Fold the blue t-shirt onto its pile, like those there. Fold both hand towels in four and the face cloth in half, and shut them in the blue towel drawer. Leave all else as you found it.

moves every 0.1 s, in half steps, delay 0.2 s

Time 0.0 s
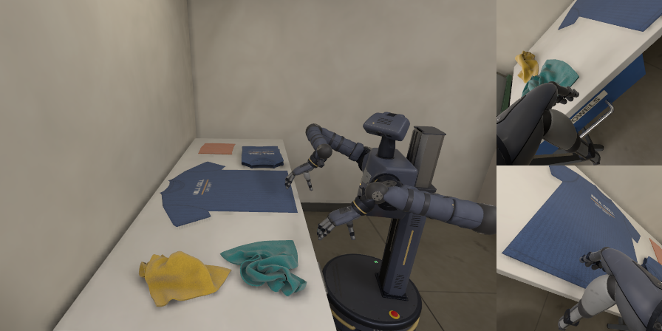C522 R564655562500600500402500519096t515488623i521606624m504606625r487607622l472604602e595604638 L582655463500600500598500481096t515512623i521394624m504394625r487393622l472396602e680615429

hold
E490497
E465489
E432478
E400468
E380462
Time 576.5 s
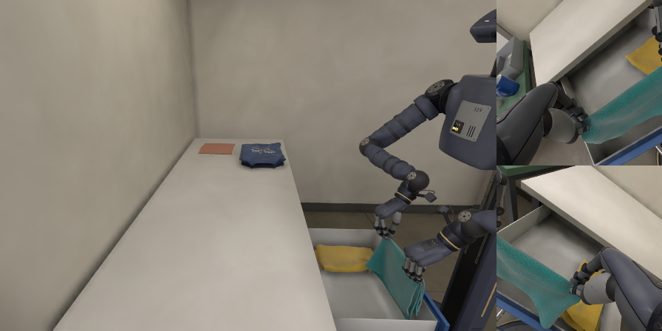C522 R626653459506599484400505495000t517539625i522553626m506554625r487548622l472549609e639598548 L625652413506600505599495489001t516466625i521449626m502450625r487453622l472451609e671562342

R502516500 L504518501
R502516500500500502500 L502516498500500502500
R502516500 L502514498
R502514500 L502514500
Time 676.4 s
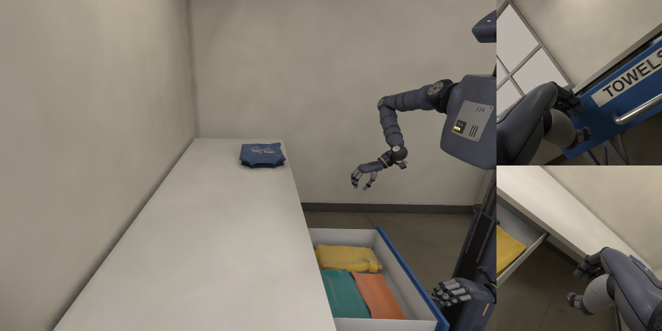C522 R633644543476597502403476504029t515525624i521569625m504568625r488569622l472571609e680561610 L658687420426567503567575497028t515475624i521431625m504432625r488431622l473429610e692609376

R500500500 L500500500
hold
L500502500
L496506501
L489512502
L484514501
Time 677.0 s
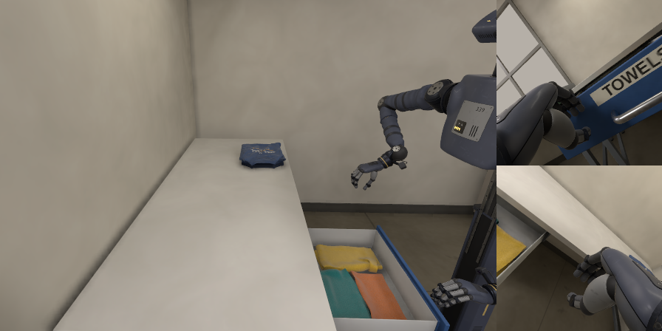C522 R633644544476597502403476504029t515525624i521569625m504568625r488569622l472571609e680561610 L658688420426567503567574497028t515475624i521431625m504432625r488431622l473429610e692609377

L484512501e488506510
L484506501
L482502500
L480500500
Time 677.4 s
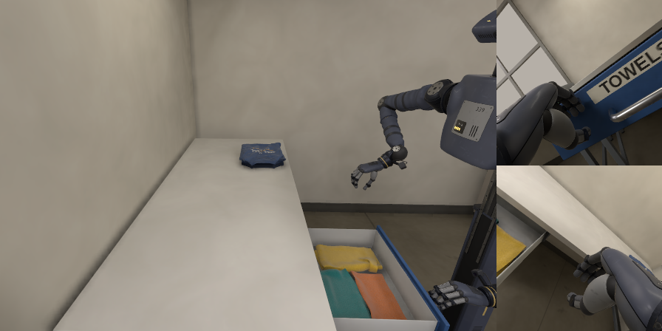C522 R633644544476597502403476504029t515525624i521569625m504568625r488569622l472571609e680561610 L654690420426567503567574497028t515475624i521431625m504432625r488431622l473429610e690611379

L477500501
L469500502m500497501
L465500501
L461500502m500496501
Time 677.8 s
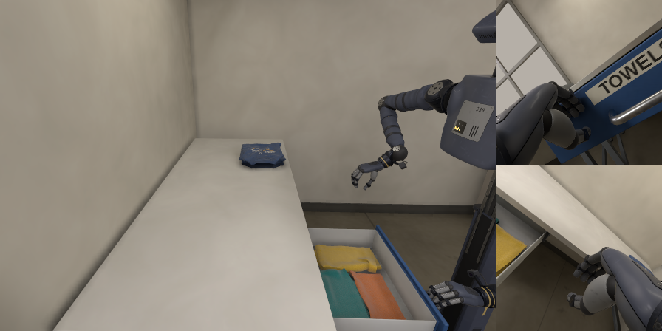C522 R633644544476597502403476504029t515525624i521569625m504568625r488569622l472571609e680561610 L650690420425567503566575497027t515475624i521431625m504434625r488431622l473429610e688610378

L457500501
L453500502m499495501
L449500501m499495501
L442500502m499494501
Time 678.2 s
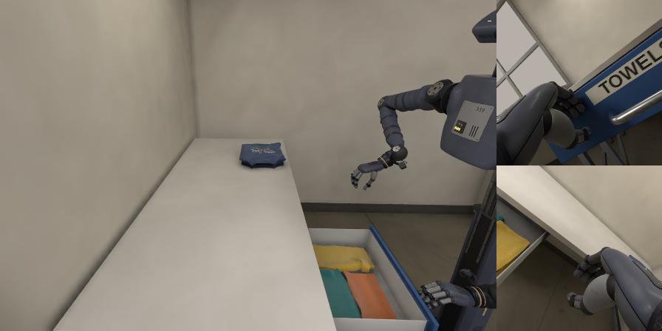C522 R633644544476597502403476504029t515525624i521569625m504568625r488569622l472571609e680561610 L643690421425567503567575497027t515475624i521431625m504434625r488431622l473429610e685610378

L438500501m500494502e469496503
L436500501m500494502e466496505
L436500501m500494502e470494506
L436498501e474496507
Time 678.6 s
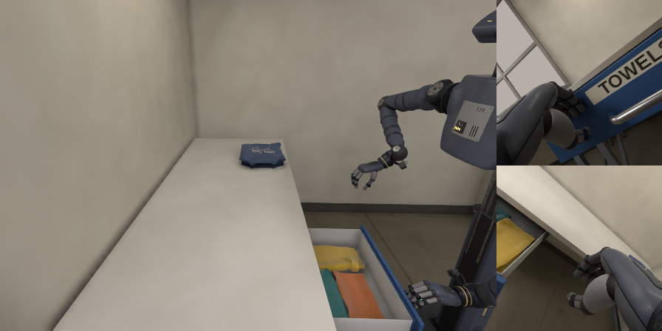C522 R633644544476597502403476504029t515525624i521569625m504568625r488569622l472571609e680561610 L631691421426567503567575497028t515475624i521431625m504433625r488431622l473429610e679609379

L436498501m500494501e474496507
L438498501e472496506
L436498503
L436498503
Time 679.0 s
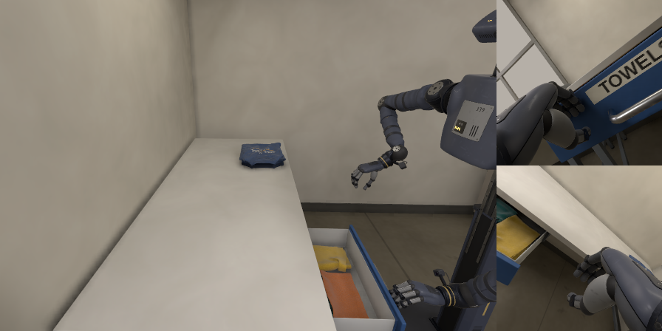C522 R633644544476597502403476504029t515525624i521569625m504568625r488569622l472571609e680561610 L619691421426567503567575497028t515475624i521431625m504432625r488431622l473429610e674608380

L436500503
L436498501
L438498501
L438498501
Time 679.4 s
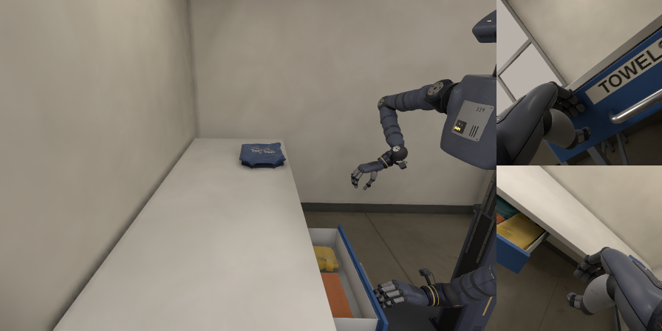C522 R633644544476597502403476504029t515525624i521569625m504568625r488569622l472571609e680561610 L606691422426567503567575497029t515475624i521431625m504431625r488431622l473429610e669608383

L438498501
L440498501
L444498502
L449500501m499496501
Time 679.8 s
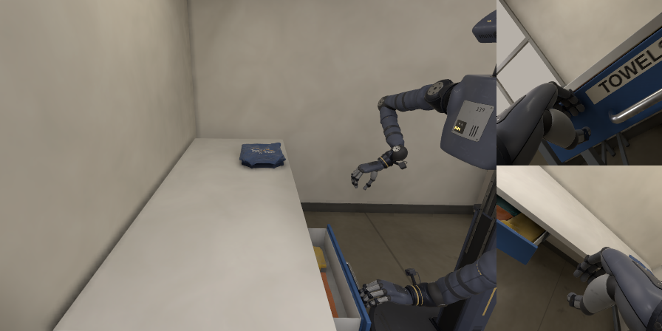C522 R633644544476597502403476504029t515525624i521569625m504568625r488569622l472571609e680561610 L596690422426567503567575497029t515475624i521431625m504431625r488431622l473429610e665608386

L451498502
L455498501
L459500499
L464500498
